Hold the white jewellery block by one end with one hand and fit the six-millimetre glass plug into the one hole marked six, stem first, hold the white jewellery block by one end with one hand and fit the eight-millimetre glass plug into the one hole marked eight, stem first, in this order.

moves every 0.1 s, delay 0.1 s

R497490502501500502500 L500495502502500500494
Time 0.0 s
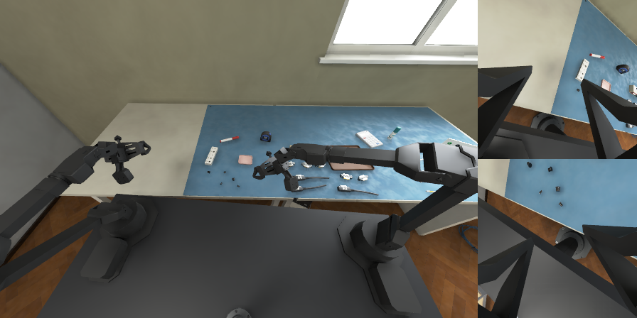C549 R522642356452587515580535549066 L398623374513571569597477506066

L503497504500501500500
L507500506498503500500
L514505511494505501500
L522509517490509502500
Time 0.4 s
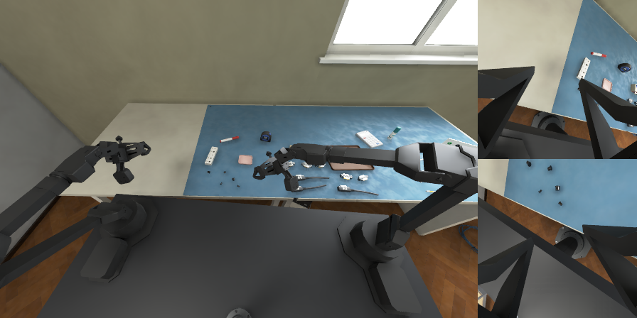C549 R522642355453587514580535549066 L399625374513573567597477505060

L532514523486512503500
L542521528483514504500
L549528531482514506500
L552533533483514507500
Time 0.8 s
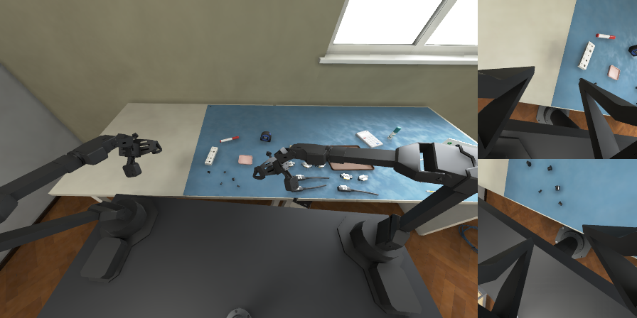C549 R522642355453587514580535549066 L408632380518584551598481497060

L553536534485512507500
L554535536487511507500
L555535537489509506500
L556536538491508506500
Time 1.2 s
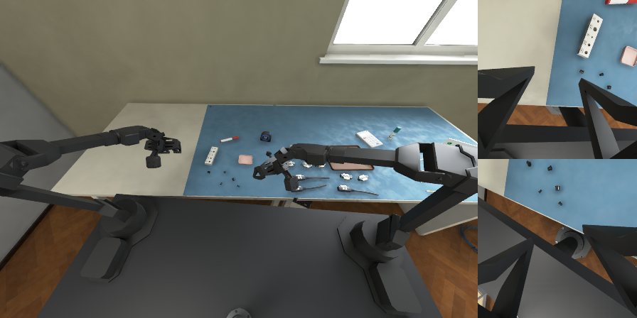C549 R522642355453587514580535549066 L424645390516594532598488487060

L555538538494507506500
L554540537496506506500
L550540535497505505500
L547540534498503505500
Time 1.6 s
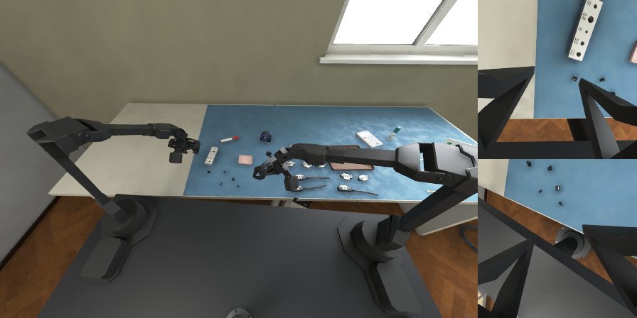C549 R522642355453587514580535549066 L439659400510597522598494481060

L540537531499502504500
L533533527500501504500
L525526521500501503500
L518519515
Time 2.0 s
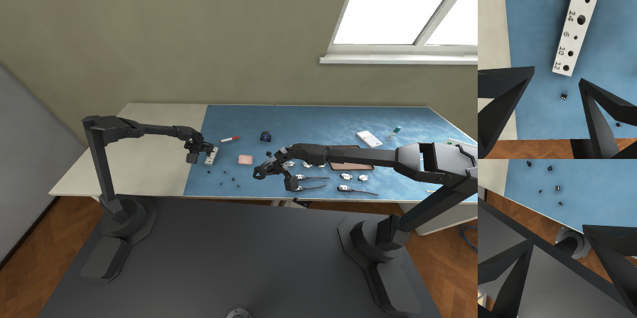C549 R522642355453587514580535549066 L450673409505598518598499479060

L513510510
L509502507501501499500
hold
hold
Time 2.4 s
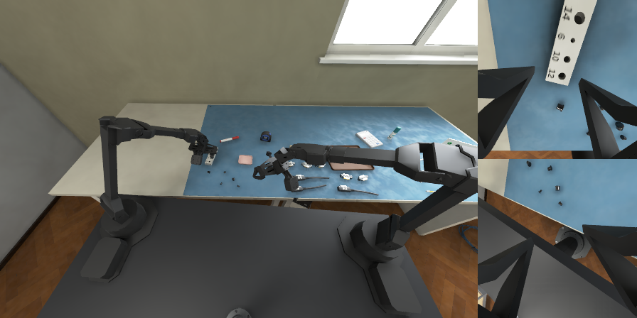C549 R522642355453587514580535549066 L453678410503599517598501479060

hold
L506494505
L506500509
L507508512502500498500
L507513514501501498500
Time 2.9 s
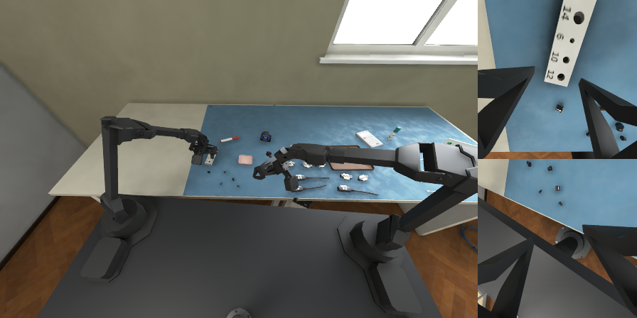C549 R522642355453587514580535549066 L453679411503599516598501479060

L506514514
L505511513
L504508512502500497500
hold
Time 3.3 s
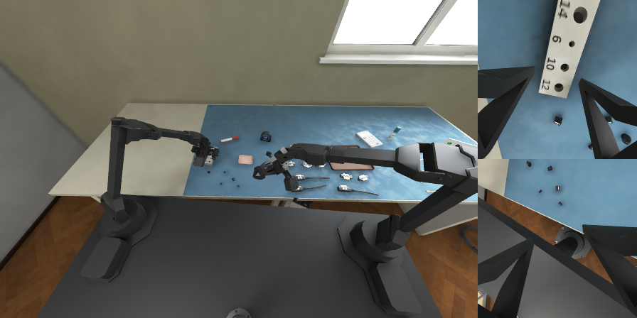C549 R522642355453587514580535549066 L454686413503599515598500478060

hold
hold
L503494508502500499460
L503493508502500499460
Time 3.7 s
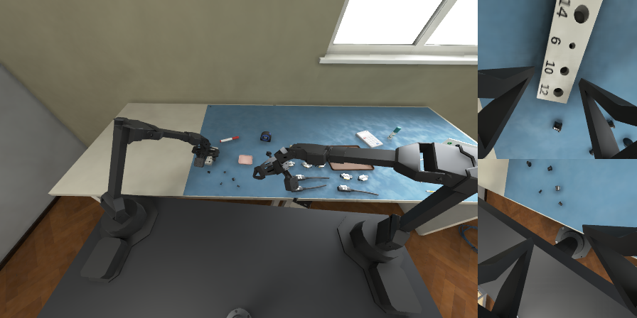C549 R522642355453587514580535549066 L455687413505599515597499478057

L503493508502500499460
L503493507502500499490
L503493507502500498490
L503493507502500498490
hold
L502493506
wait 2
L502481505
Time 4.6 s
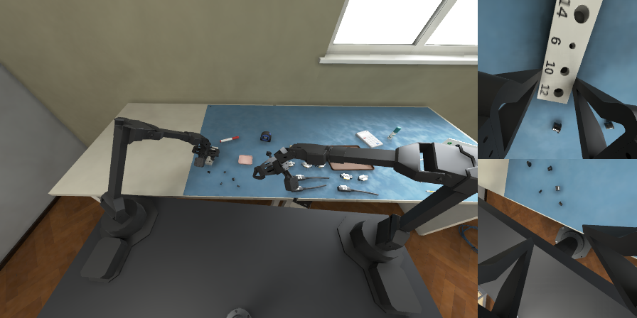C549 R522642355453587514580535549066 L455687413505599516597499477039

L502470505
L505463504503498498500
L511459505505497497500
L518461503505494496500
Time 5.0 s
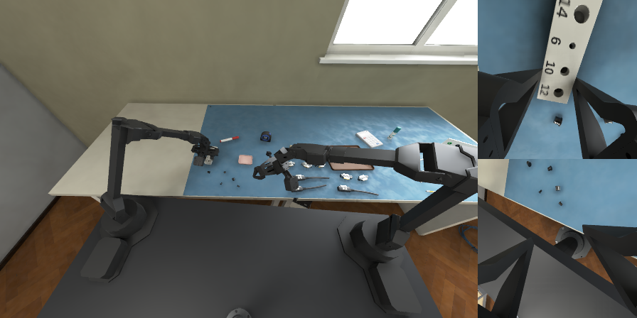C549 R522642355453587514580535549066 L454684413504599514598499479040

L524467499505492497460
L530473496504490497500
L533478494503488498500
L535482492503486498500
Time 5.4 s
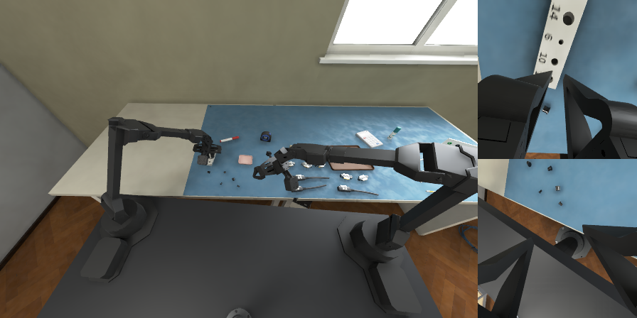C549 R522642355453587514580535549066 L459680411503599516599499489001

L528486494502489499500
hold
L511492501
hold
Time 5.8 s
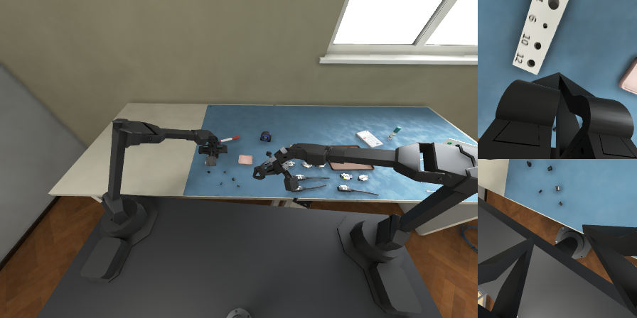C549 R522642355453587514580535549066 L466677407501599516600499500000

R497490502 L504490504502500498500
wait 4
L503489504502500498540
L501484507503500497540
L497480511504501497540
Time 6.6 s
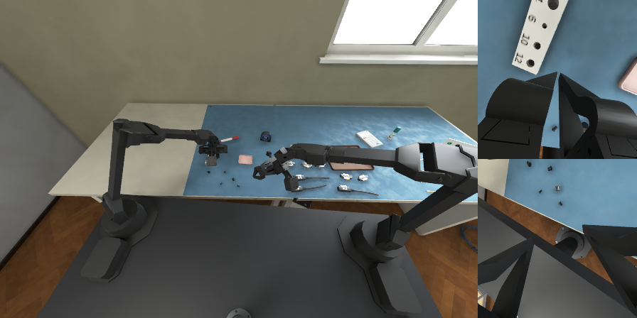C549 R522642355453587514580535549066 L466677408500599516600500500019

L489482521506505497526
L481485531508509497500
L477493540509512498500
L478499542509513499500
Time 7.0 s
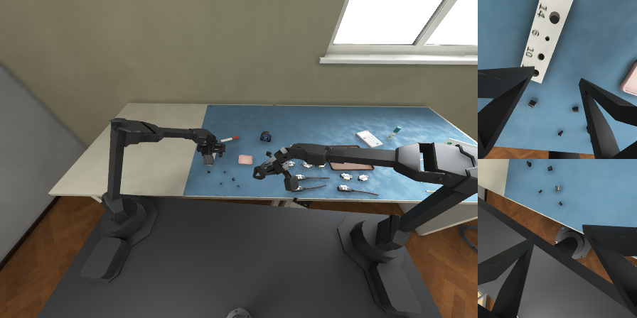C549 R522642355453587514580535549066 L462677412502598519600499493060

L484503535507510499500
L492507525505507500500
hold
L502497511
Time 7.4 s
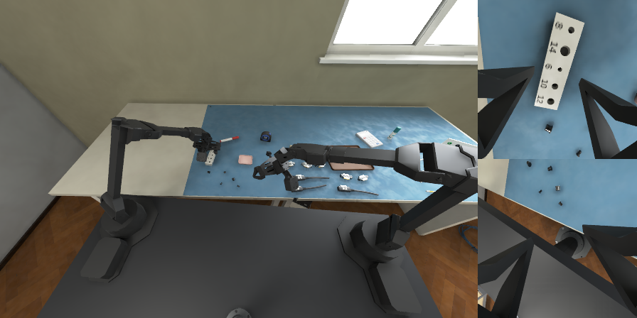C549 R522642355453587514580535549066 L456680421504597524598500483060

L503493509
hold
hold
L501502506502501499500
L499511505
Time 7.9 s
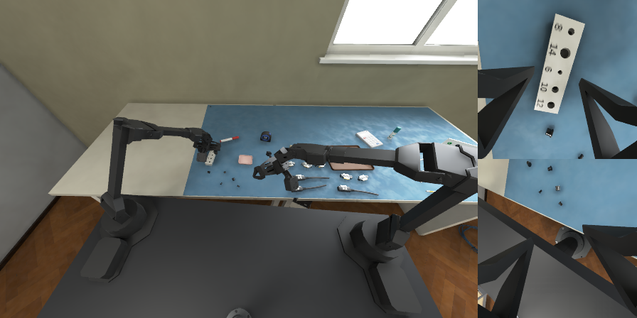C549 R522642355453587514580535549066 L457681421504597524598501482060

L499516504
L499515504501501499500
L499509504
hold
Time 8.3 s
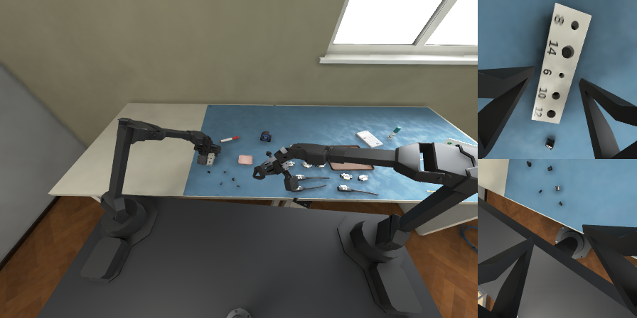C549 R522642355453587514580535549066 L457687421504597524598500480060

hold
L500495504502500499460
L500495504502500499460
L500495504502500499460
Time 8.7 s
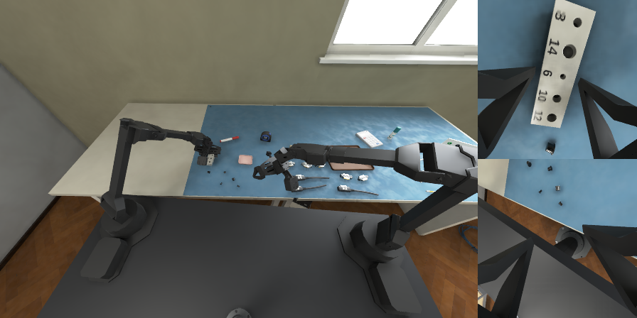C549 R522642355453587514580535549066 L456688421505597524598500480042

L500494504501500499490
L500494504501500499490
L500494504501500499490
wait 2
L503480505502500498500
L506467507504500498500
L510459506504499497500
